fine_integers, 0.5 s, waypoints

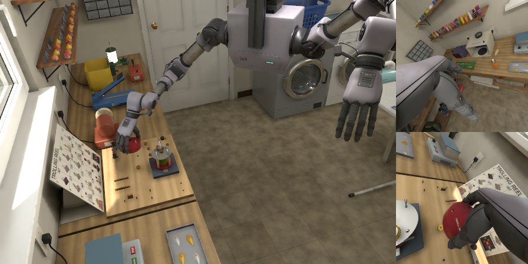R 454 -491 168, 0 -1 -100, 100 -1 0, 91, tips 15 -5 124, 25 99 125, 5 102 125, -15 98 122, -38 94 107. L 592 425 635, 0 0 -100, -100 0 0, 96, tips 15 12 123, 26 -105 124, 5 -106 125, -16 -106 122, -40 -102 103. Base. Camera 1357 447 1127, -69 -42 -59, -48 88 -7
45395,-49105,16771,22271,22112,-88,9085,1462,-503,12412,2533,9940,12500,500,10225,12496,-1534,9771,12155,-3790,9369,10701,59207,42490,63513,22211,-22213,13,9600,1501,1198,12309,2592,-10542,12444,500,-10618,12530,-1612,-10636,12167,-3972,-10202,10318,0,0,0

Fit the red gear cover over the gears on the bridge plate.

40215,-38204,20772,22233,22267,-50,7599,1558,1794,12607,2445,8762,12695,500,9539,12529,-1542,9253,12217,-3806,9451,10683,59203,42491,63503,22217,-22216,2,9600,1500,1194,12310,2592,-10540,12445,500,-10616,12531,-1612,-10635,12167,-3972,-10201,10319,5,6,-1
